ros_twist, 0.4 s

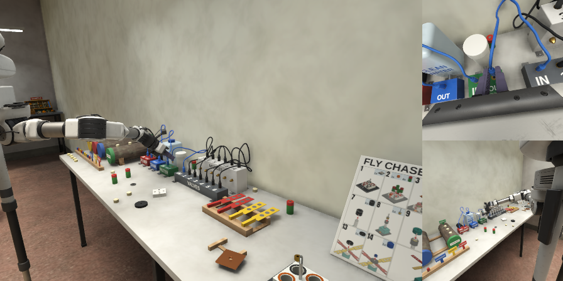R 888 133 100, 70 21 -68, 29 -96 0, 13. Base. Camera 597 -1282 504, 34 91 -22, 93 -36 -4

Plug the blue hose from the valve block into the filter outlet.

twist: {linear: {x: -0.001, y: 0.004, z: -0.015}, angular: {x: 0.00, y: 0.00, z: 0.00}}
gripper: {position: 0.000}
cmd_vel: {linear: {x: 0.000, y: 0.000}, angular: {z: 0.000}}
